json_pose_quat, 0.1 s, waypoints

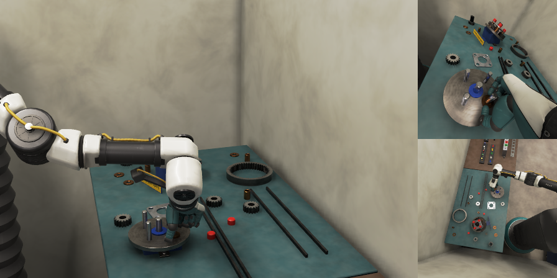R 398 -506 879, -18 14 -97, 70 71 -3, 15, tips 17 26 107, 18 67 108, 6 44 65, -10 42 58, -22 41 52. Base. Camera -107 -1462 1491, 51 80 -33, 84 -54 -1
{"arm": {"position": [0.398, -0.506, 0.879], "rotation": [0.111, -0.378, -0.919, -0.029], "gripper": 0.015, "thumb": [0.017, 0.026, 0.107], "index": [0.018, 0.067, 0.108], "middle": [0.006, 0.044, 0.065], "ring": [-0.010, 0.042, 0.058], "little": [-0.022, 0.041, 0.052]}, "base": [0.000, 0.000, 0.000]}

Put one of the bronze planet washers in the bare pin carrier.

{"arm": {"position": [0.398, -0.507, 0.879], "gripper": 0.013, "index": [0.018, 0.065, 0.108], "middle": [0.006, 0.044, 0.064], "little": [-0.021, 0.041, 0.053]}}
